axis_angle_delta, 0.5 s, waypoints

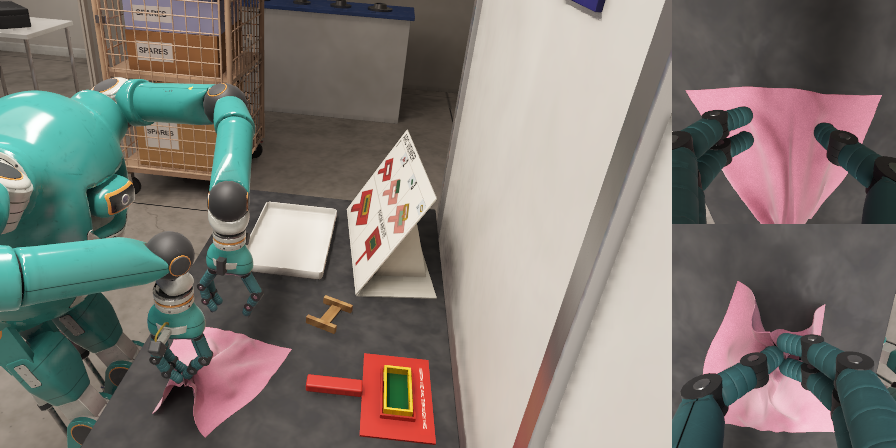R 409 -338 88, 0 1 -100, -100 0 0, 0, tips 0 -9 144, 12 3 145, -12 3 145. L 444 -153 88, -1 0 -100, 98 -19 -1, 50, tips 0 34 145, 12 -33 146, -12 -33 146. Base. Camera 688 -982 773, -5 87 -50, 99 10 6

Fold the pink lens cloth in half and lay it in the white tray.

right position: 0.0 0.0 0.0; thumb: 0.0 2.0 -1.1; index: 0.0 -1.4 -0.7; middle: 0.0 -1.6 -0.8
left position: -0.2 -0.8 -3.3; rotation: -0.06 -0.30 0.95 0.6; gripper: 6.5; thumb: 0.0 0.8 0.0; index: 0.0 -0.7 0.0; middle: 0.0 -0.8 0.0
base: 0.0 0.0 0.0
